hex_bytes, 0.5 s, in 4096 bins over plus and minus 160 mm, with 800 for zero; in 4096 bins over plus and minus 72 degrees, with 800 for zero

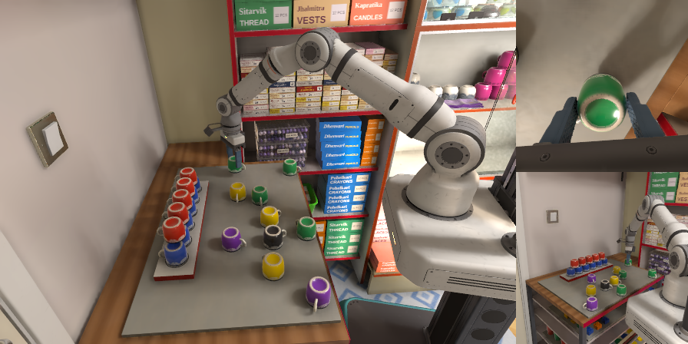R -111 567 1000, 0 100 0, -52 0 85, 55. Base. Camera 1441, -2 53 85, 100 4 0

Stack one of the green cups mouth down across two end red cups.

AF645F5017F8806C18988800800800
